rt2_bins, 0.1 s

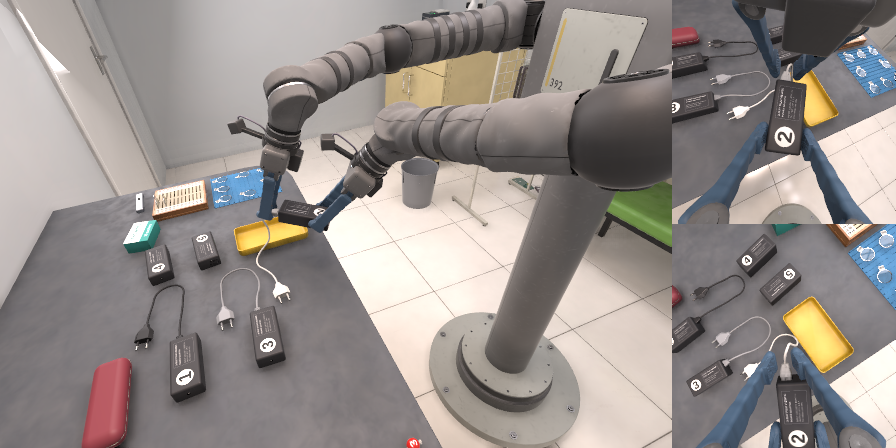R 744 -38 150, 34 -8 -94, -30 -95 -2, 22. L 632 -6 130, 60 -24 -76, -37 -93 0, 49. Camera 690 587 562, -12 -78 -61, -98 20 -7

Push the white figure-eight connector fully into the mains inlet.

0 128 128 128 127 128 128 254 128 128 128 128 128 128 175
